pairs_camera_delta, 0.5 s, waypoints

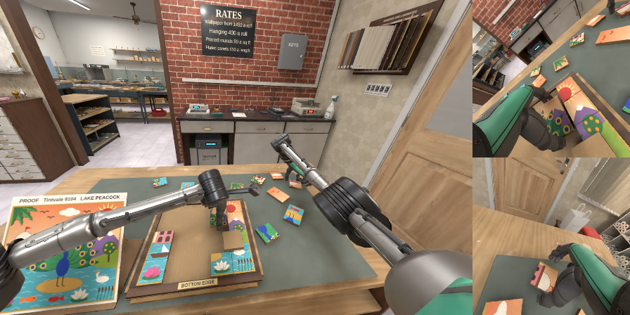R 280 108 730, 0 80 60, 95 19 -24, 73, tips 15 3 124, 24 91 125, 6 91 125, -10 40 66, -21 39 60. L -59 189 523, -5 89 46, 13 46 -88, 79, tips 15 -1 124, 23 -95 126, 6 -95 125, -10 -43 56, -22 -42 52. Base. Camera 466, 5 -88 -47

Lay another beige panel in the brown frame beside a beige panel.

R: position x=+0 y=+0 z=+0 grip=-1 thumb thumb_x=+0 thumb_y=+0 thumb_z=+0 index index_x=+0 index_y=+0 index_z=+0 middle middle_x=+0 middle_y=+0 middle_z=+0 ring ring_x=+0 ring_y=+0 ring_z=-1 little little_x=+0 little_y=+0 little_z=+0 | L: position x=+0 y=+11 z=+6 rotation rx=+2.0 ry=+1.9 rz=-3.3 grip=-15 thumb thumb_x=+0 thumb_y=-10 thumb_z=+0 index index_x=+0 index_y=+4 index_z=+1 middle middle_x=+0 middle_y=+5 middle_z=+0 ring ring_x=+0 ring_y=+0 ring_z=+0 little little_x=+0 little_y=+0 little_z=+0 | base forward=+0 left=+0 turn_left=+0.0
